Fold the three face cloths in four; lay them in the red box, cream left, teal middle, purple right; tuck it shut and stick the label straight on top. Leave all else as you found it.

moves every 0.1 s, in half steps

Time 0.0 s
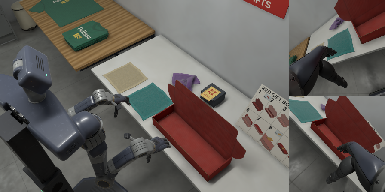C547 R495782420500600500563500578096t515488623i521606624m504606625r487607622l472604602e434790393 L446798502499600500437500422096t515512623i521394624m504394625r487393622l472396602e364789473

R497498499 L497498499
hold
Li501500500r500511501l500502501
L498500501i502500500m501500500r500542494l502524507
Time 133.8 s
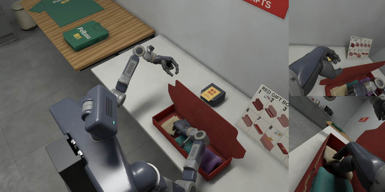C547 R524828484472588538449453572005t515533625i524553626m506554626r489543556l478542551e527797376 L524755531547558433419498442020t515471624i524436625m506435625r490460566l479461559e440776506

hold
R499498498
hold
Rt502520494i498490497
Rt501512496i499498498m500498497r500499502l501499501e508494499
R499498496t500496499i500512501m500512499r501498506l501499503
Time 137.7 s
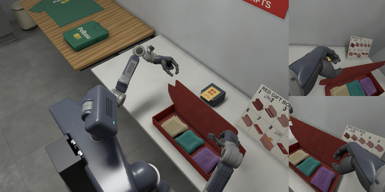C547 R574766424472586543567486572016t515532624i523563625m506563625r490540565l479539559e540784340 L524755531547558433419498442020t515471624i524436625m506435625r490460566l479461559e439776505

R570456462519530538500r500500501e516476492
R584458487524520541500e528468508
R596464523526510540500e538460534
R592474550526504536500e542456551
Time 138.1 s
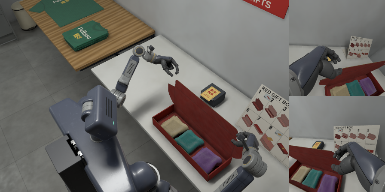C547 R592757422457566561581498559020t515529624i524564626m506564625r490540566l478539559e546777342 L524755531547558433419498442020t515471624i524436625m506435625r490460566l479461559e440776506

R557486538515502520500
R515496514506500504500
R496498499
hold
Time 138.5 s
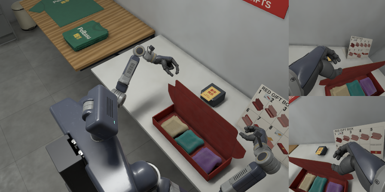C547 R599755427451557566581502559020t515529624i524564626m506564625r490540566l478539559e549774346 L524755531547558433419498442020t515471624i524436625m506435625r490460566l479461559e439776505

hold
hold
R499502503
R499502503
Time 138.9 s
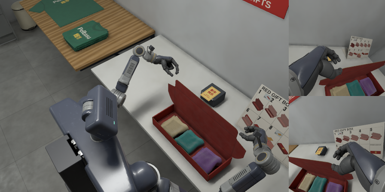C547 R599755427451557566581501559020t515529624i524564626m506564625r490540566l478539559e549774346 L524755531547558433419498442020t515471624i524436625m506435625r490460566l479461559e440776506

hold
hold
hold
hold
R474524530 L516526465501498497500
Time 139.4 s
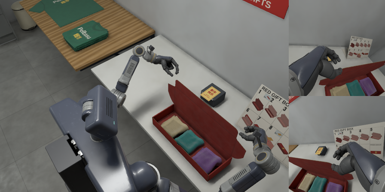C547 R599755427451557566581501559020t515529624i524564626m506564625r490540566l478539559e549774346 L524755531547558433419498442020t515471624i524436625m506435625r490460566l479461559e440776506

R452548558501498497500 L530548438
R457542550 L529542446501498497500
R475524527 L517524469
R484516516 L512516479
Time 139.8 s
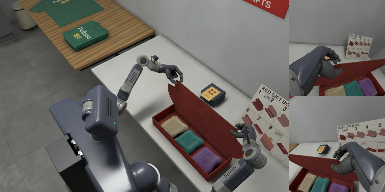C547 R591764437452558566581500559020t515529624i524564626m506564625r490540566l478539559e545782350 L530763521549558434420500440020t515471624i524436625m506435625r490460566l479461559e440786498

R485512513 L509512482
R490504509 L504506488
hold
R497500499
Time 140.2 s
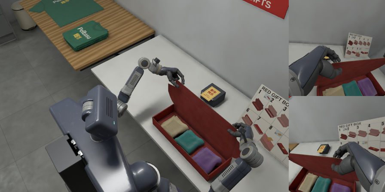C547 R590765439451558566581500559020t515529624i524564626m506564625r490540566l478539559e544783351 L532765518549558434420500440020t515471624i524436625m506435625r490460566l479461559e440787497

hold
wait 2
R499498496 L496498499
R499496496
hold
